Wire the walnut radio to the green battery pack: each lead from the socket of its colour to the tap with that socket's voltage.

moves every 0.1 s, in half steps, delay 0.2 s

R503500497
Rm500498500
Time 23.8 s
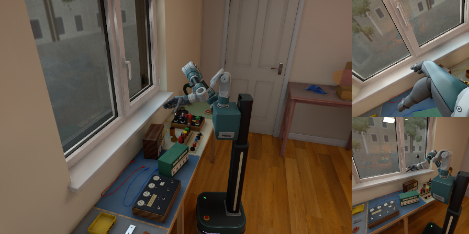C527 R493661601430548447440500580096t515488623i521606624m504606625r487607622l472604602e530622684

Ri498500500m500481499r500489501l500498501
Ri496500500m500456485r500458494l502476507
Ri495500500m502445462r502437467l506446496
Rm502459456r503450447l507439468
Ri498500500m502483469r502477457l505462455
Rl501489465
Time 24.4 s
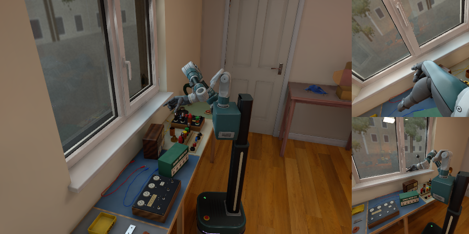C527 R493661601430548447440500580073t515488623i516605624m505548591r489543590l477550597e530622684

Rm500499494l500500486
Rm500500496r500500498l501500497
Rm500500497r500500498l501500498 B500503502
Rr500500498 B500511506
Rr500500498l500500498 B501524512
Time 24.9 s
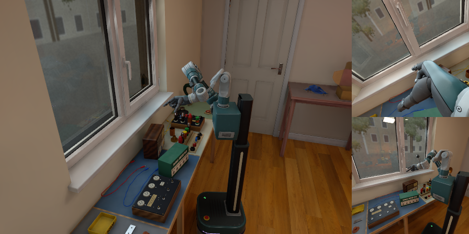C527 R493661601430548447440500580072t515488623i515605624m506544575r490539569l479538563e530622684

R501500491r500500498 B501536518
Rl500500499 B502546523
Rr500501499l500501499 B501553527
Rr500501499 B501559530
B501562532
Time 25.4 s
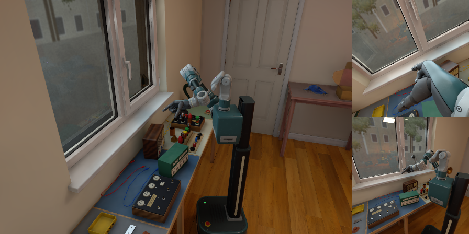C527 R493661574434548442434500575072t515488623i515606624m506544575r490539567l479539560e525622659

B501564532
B501562531
B501558530
B501552527
B501545523
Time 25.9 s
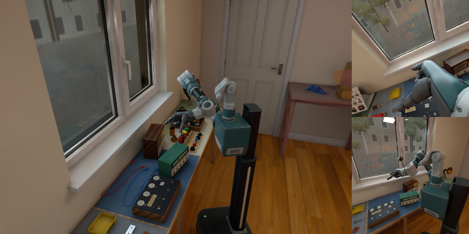C527 R499661530441548435426500567072t515488623i515606624m506544575r490540566l479539560e520622619

B501535518
B501524512
B500512506
hold
hold
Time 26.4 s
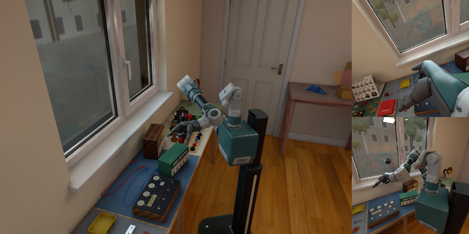C527 R504661507445548432422500563072t515488623i515606624m506544575r490540566l479539560e519622598

hold
hold
hold
hold
hold
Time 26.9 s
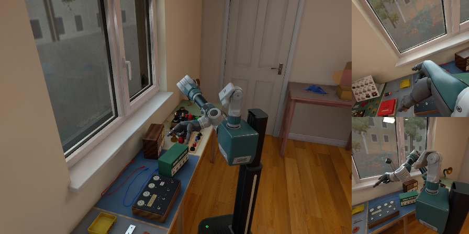C527 R503661509445548432422500563072t515488623i515606624m506544575r490540566l479539560e519622599

hold
R496506498502498500500t500503501i500497501
R488516499504496500500t500509502i500492502
R472534498506490497500t500511501i500489501
R458550500508484497500t500511500i500487499
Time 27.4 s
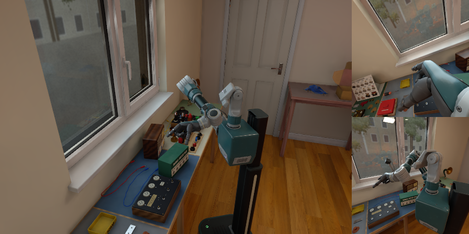C527 R502662509446549431421500562067t515491624i516602625m506544575r490540566l479539560e518623599

R440570501512480495500t500509498i500489494
R428582502516476495500t500509492i500488486
R424590503518474494500t500512485i500489484
R422590501518474494500t501510485i501490489e462562546
R422590501518474494500t501510489i501490495e468560541
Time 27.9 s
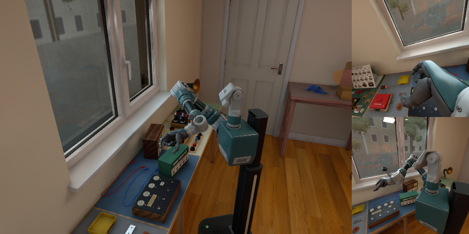C527 R486681509462559429411497546037t516510617i516580612m506544575r490540566l479539560e507636609

R422590501516474495500t501512495i501490499e471562537
R422590501516474495500i501495500e473560531
R420590501518474494500t500504499i500496500e476556522
R420590499518472494500e479552512
R420592499518472494500t500499500i500498500e482546502
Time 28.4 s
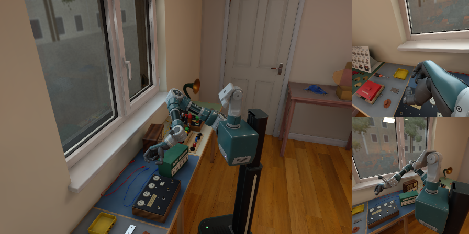C527 R466705509482571432403497523017t517525606i517568608m506544575r490540566l479539560e500652617

R420590501520470496500t500502500
R420588499522466498500t500503501i500499500
R419588497524462502500t501500500
R421588497526460504500t501502499i501496498m500500499r500500499l500500499
R431578496525464506500t500502500i500499500m500500499l501500500
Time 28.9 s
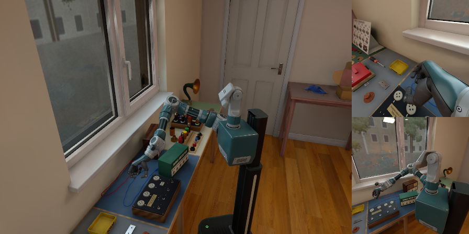C527 R445730510504583445400499493014t517526607i517567608m506544575r490540566l479539560e495661612

R441564495521468506500t500502500i500498500
R449558496519470506500i500502501m500500501e481568466
R454560498517474507500i500501500e480592478
R464560499514478505500e486588479
R480544498510486503500e492560479
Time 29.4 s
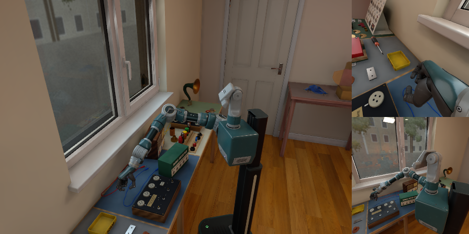C527 R430749510514592464407500464012t517528606i518566608m506544574r490540566l479539560e490674601

R494526497e497534486
hold
R504502500
hold
hold
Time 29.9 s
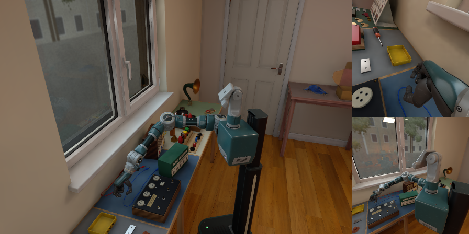C527 R427756510515594468409500458012t517528606i518566608m506544575r490540566l479539560e490682598

hold
hold
R506498495
hold
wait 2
R504506498500498500500
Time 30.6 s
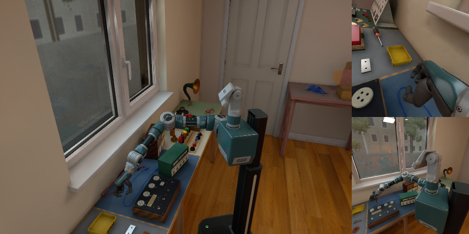C527 R427756510515594468409500458012t517528606i518566608m506544575r490540566l479539560e490682598

R504516496500496502500
R503532492502496502500
R503542490502494500500
R503546490500494500500
R501544494500496502500
R503538494
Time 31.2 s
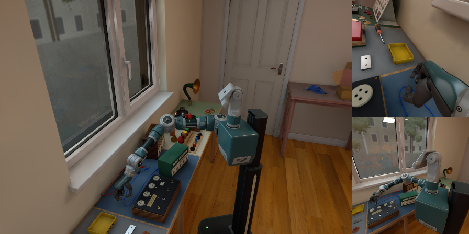C527 R427763508516594470411500454012t517528606i518566608m506544575r490540566l479539560e489689596

R504530496500498500500
R502520498
R502512500
hold
R504500500
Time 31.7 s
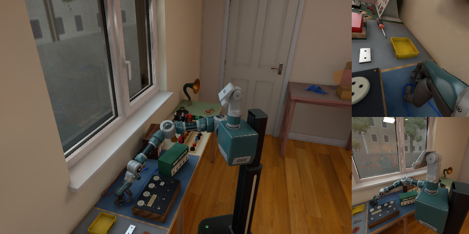C527 R427772507516594470412500453012t517528606i518566608m506544575r490540566l479539560e490696594

hold
hold
hold
R502502500
R502506500
R504510498
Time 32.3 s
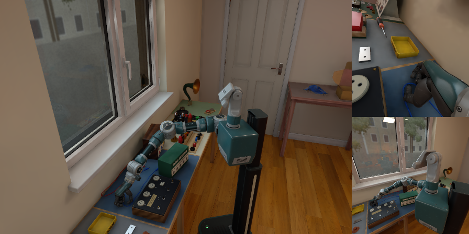C527 R427772507516594470412500453012t517528606i518566608m506544575r490540566l479539560e490696594

R504508498
R504508498
R504498500
hold
hold
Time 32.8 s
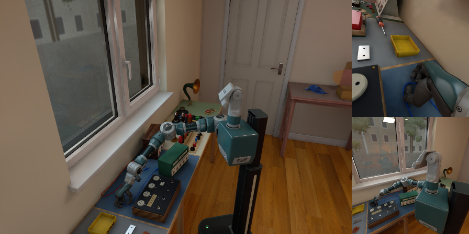C527 R427774507516594470412500453012t517528606i518566608m506544575r490540566l479539560e490697593

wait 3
Rt500501500i500499500
Rt500505500i500495500
hold
Ri500495500
Rt500502500i501495500
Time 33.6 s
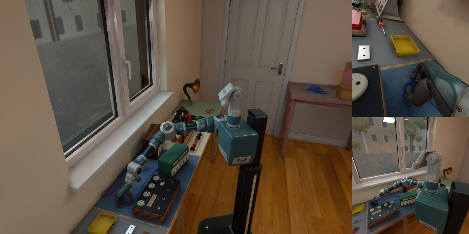C527 R427774507516594470412500453007t517531606i518563608m506544575r490540566l479539560e490697593

Ri501495500
Rt500502500i501495500
Rt500503500i500495500
Rt500503500i500495500
Rt500503500i500495500
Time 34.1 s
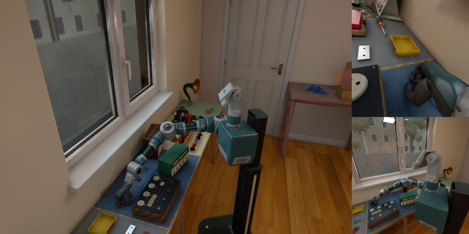C527 R427774507516594470412500453000t517535606i519556608m506544575r490540566l479539560e490697593

Rt500503500
R504500500t500503500i501495498
R504502500t500504500i501495498
Rt500504500
Rt500504498i501495497m500500499
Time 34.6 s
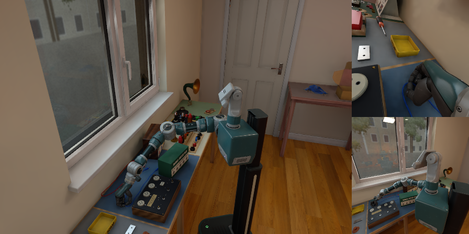C527 R427774507516594470412500453000t518538607i519551609m506543574r490540566l479539560e490697594

R504504498t501511493i502489492m500500497r500501498l500500498
Rt502518488i504483486r500500497
Rt502520487i504482485m500500497r500500497l500500497
Rm500500497r500500497
Rm500500497r500500497l501501498
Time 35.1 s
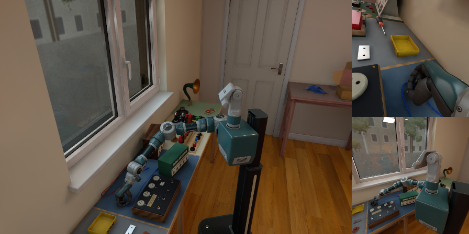C527 R427774507516594470412500453000t518538606i519551608m506544571r490540563l479539557e490697593

R500492498502502500500m500500497r500500497l501501498
R498474496502506500500m500500497r500500497l500501498
R491442495500514500500i504482486m500500497l500500498
R488412495500520500500t501515491i503486489m500500497r500501497l500500498
R484392495500524500500t501510494i502489493m500500497l500501498e500432500
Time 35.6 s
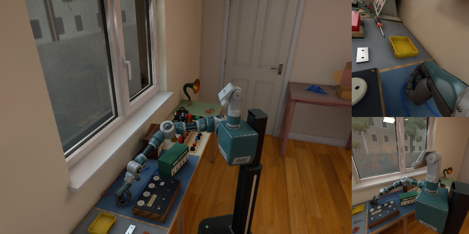C527 R426769507515594469410500457000t518539607i519551608m506544567r490540559l479540554e490692593

R481384494500526500500i502490493m500500497r500501498l500501498e502438496
R479382494500526504500m500501498r500501498l500501498
R479382494499526508500
R481384494499526512500r499502499e511440491
R481384494497528514500e511448489
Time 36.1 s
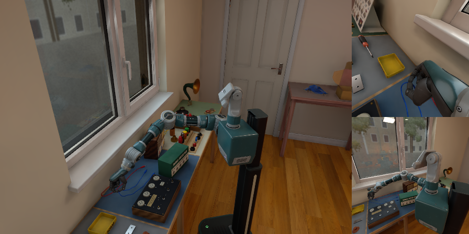C527 R420739506505594467402497479000t518538607i519551609m506545563r490542556l478542551e491673592

R481384494497528516500
R479382494499526516500
R481386492501526516500
R481392492501524514500
R485414493501520512500
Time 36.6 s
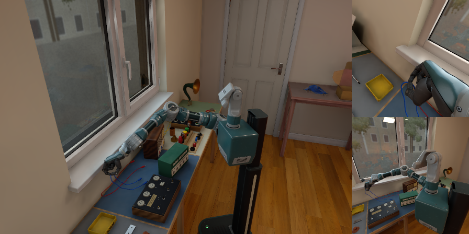C527 R413709505484593467401484503000t518538607i519551609m506545563r490543556l478542551e495658588

R492440497501514508500
R498470498501508506500
R500488498
R502498500
hold
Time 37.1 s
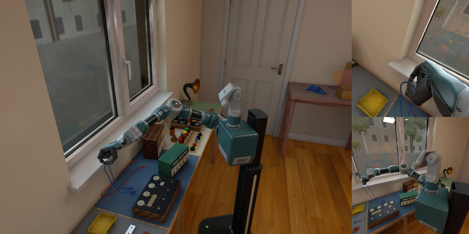C527 R410695504474592470404477514000t518538607i519551609m506545563r490543556l478542551e498653583

hold
hold
R516490517500504502500
R528478542500510504500
R547458572500518504500e512460571
R558446593500524504500e520454587
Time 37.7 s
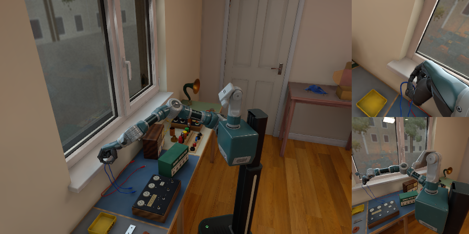C527 R411694506472591470404476516000t518538607i519551609m506545563r490543556l478542551e499649587

R566438607500526502500i502489493e532446590
R566438607500526500500t501512492i502488491
R556446591502522498500t501514491i503486489
R540458571502516498500t502516490i504484488
R524474546t502518488i504483486
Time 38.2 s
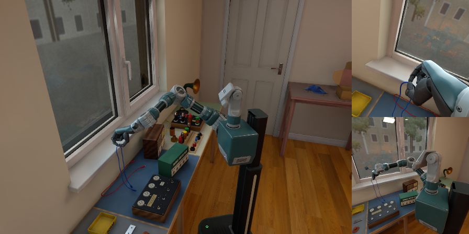C527 R426680532464590477411474536000t518538607i520551609m506545563r490543556l478542551e508636610

R515490529t502517489i504484487
R512504523t501513492i503487491m500501499
R515516529502498500500t501509494i502490493
R524530548500500500500
R534542565
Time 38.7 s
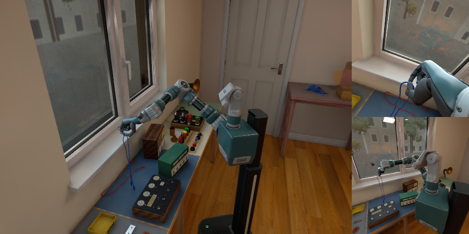C527 R430676543464591479412474540000t518538607i519551609m506545562r490543556l478542551e511634619

R543552580500502498500m500500501
R550562588e530524586
R552572592499498494500e531546600
R552578590497492492500t501511494i502489493e532574612
R548586584497482488500t501510494i502490493e536596613
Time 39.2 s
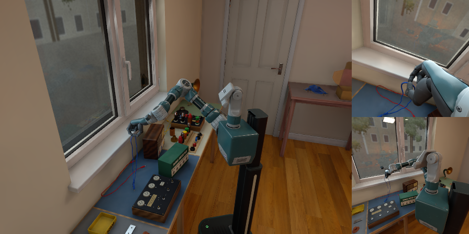C527 R440690563464591479412475541000t518538607i520551609m506546563r490543556l478542551e518641641

R545592574499476486500i502490493e544606607
R540598565501470486500e548604588
R535602553503468486500e549596572
R526608544505466484500
R519612534505466484500e531566535
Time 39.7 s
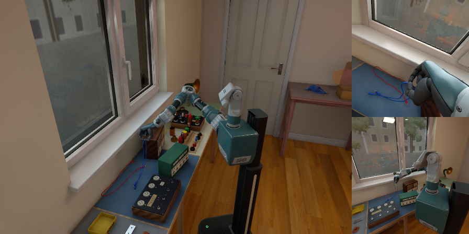C527 R451714584479594472404485523000t518538607i519551609m506546563r490543556l478542551e529667666

R512614525505470484500
R510610517507474485500
R505600512507476491500t501511494e490534497
R503586506508480497500t501513492i503488491
R502562504508488499500t501512493i503488492
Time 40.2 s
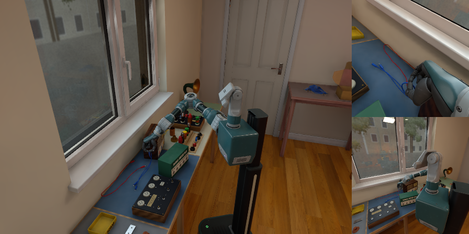C527 R456743592501597474400499495000t518538607i519551609m506546563r490543556l478542551e531679670

R502538500506492501500i503488491
R502518498t501510494i502490493
R502506498
hold
hold
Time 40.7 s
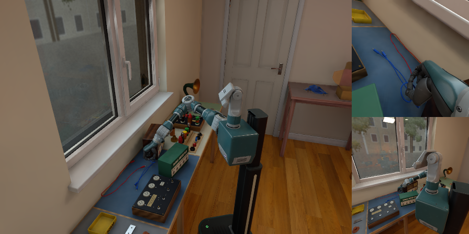C527 R456756592503598479401500486000t518538607i519551609m506546563r490543556l478542551e529681668

hold
hold
Rt500507495i501493494m500499501r500500501l500500501
Rt500500498i500502497m500499505r501497503l501498503
Rt499492500i498512499m500497508r501497506l501497505
Rt499489501i497514500m500500507r500499506l500499504
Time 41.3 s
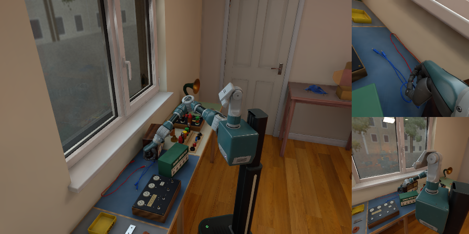C527 R456756592503598479401500486000t518538606i520552608m506545564r490542557l478541552e529681668

Ri497512501m500500506r500500504l500499503
Ri499505500m500500502
Rt500499500m500500502r500500502l501500502
Rm500500502l501500502
R499496494r500500502
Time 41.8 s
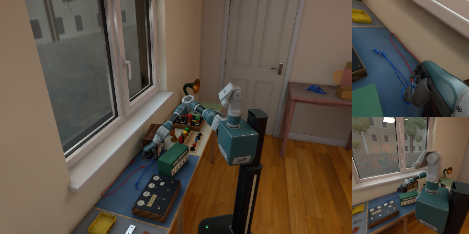C527 R456756592503598479401500486012t517528607i517566607m506544573r490540563l478539557e529681668

R497494486r500500502l500500502
R491488471
R484482453500502500500
R474478432500504500500
R466478415
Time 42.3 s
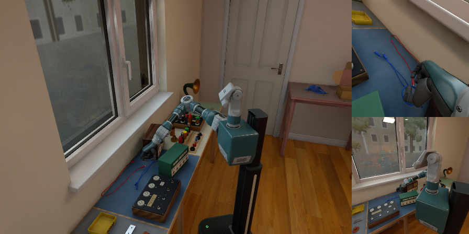C527 R454754587503598478401500486012t518528607i517566607m506544574r490541566l479539560e524680665

R463486405500504500500
R461498401500504500500e426490418
R463514405500504500500e432498416
R466526411500504502500
R471536426
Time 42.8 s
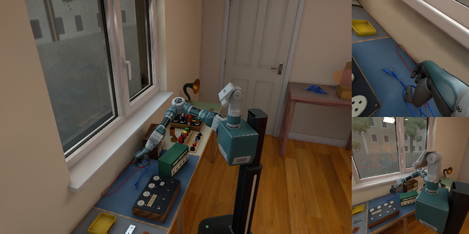C527 R444752563503598478401501490012t517528607i517566607m506544574r490541566l479539560e506677646

R479538444
R487532465500502500500
R496524480
R499514492
R502506498
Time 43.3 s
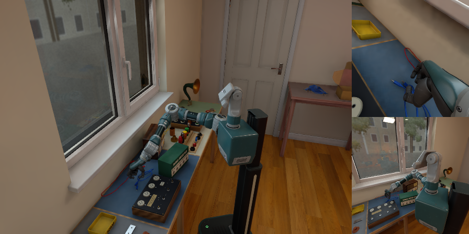C527 R438761550503598478400501492012t517528607i517566607m506544574r490541566l479539560e497683633

hold
hold
Ri500501500
R505498508t499493501i499506500
R508498519t498489500i498511500
R513496537t497486506i498515507
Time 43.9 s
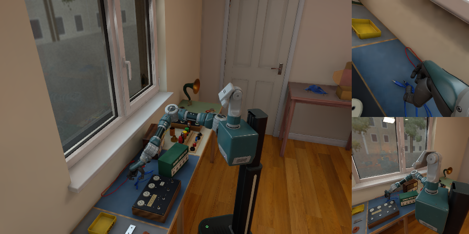C527 R439762550502598478400501492014t517526607i517568607m506544574r490541566l479539560e498683633

R517496551t498488507i498512509
R520496563
R522498570e537496559
R524498572t499498502e541492559
R524496570t500499501e543492554
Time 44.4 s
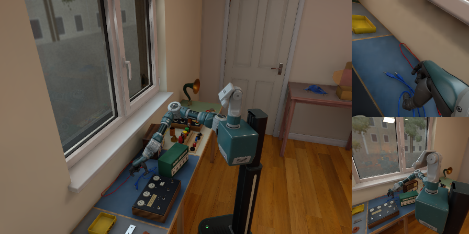C527 R442761564502598478400500492039t515510614i515584616m506544574r490541566l479539560e505683645

R522496564500500500500
R519496557
R514498543
R510500527
hold
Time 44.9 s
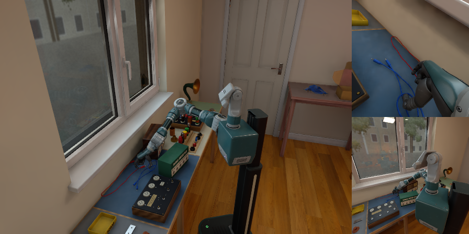C527 R447761581502598478400500492040t515509615i515584616m506544574r490541566l479539560e515682657

hold
R502498498
hold
hold
hold
R504488500502500496500t500497506i500504506
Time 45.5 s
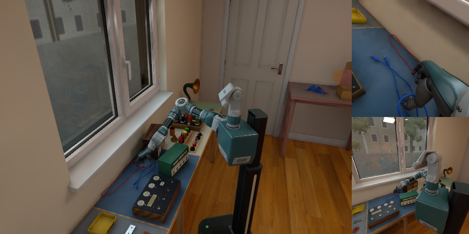C527 R447761582502598478400500492040t515509615i515584616m506544574r490541566l479539560e516682659

R506476501503500488500t500496506
R509458505506500479500
R513446507507498471500
R515438507509498467500
R515440507509498469500
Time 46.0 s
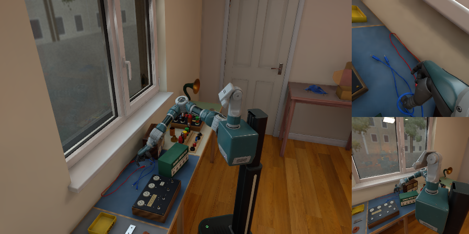C527 R449753584516597482401514492046t515505621i515588622m506544574r490541566l479539560e516676658

R512452505508498475500e491472485
R510468503504500482500e493480489
R506484501t499500500
hold
hold
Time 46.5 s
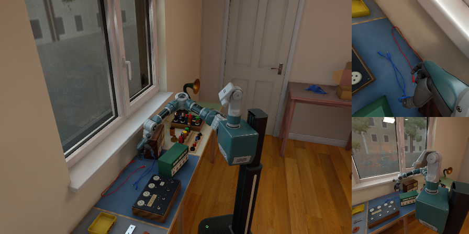C527 R452742585534593487406534492046t514505621i515588622m506544574r490541566l479539560e514670655

hold
hold
hold
R502500498
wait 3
R508494499503500490500
R512486499504502478500
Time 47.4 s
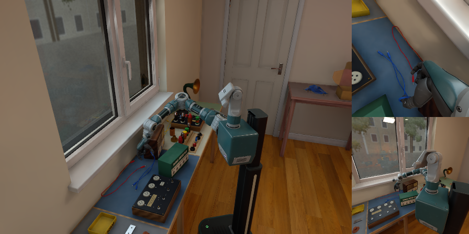C527 R452743585534593487406534493046t514505621i515588622m506544574r490541566l479539560e514670655

R518478498505504465500
R522472498508506457500
R526470498510508453500
R526470498508506453500
R522476498507504461500
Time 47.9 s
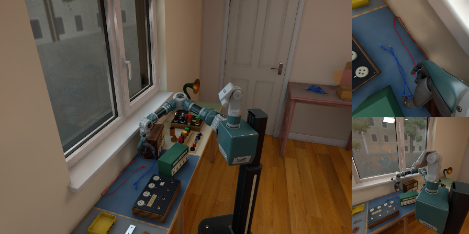C527 R457738586558581490418558498046t514505621i515588622m506544574r490541566l479539560e509668647

R516482499503504472500
R510490499503502486500
hold
hold
R502500498500500500500
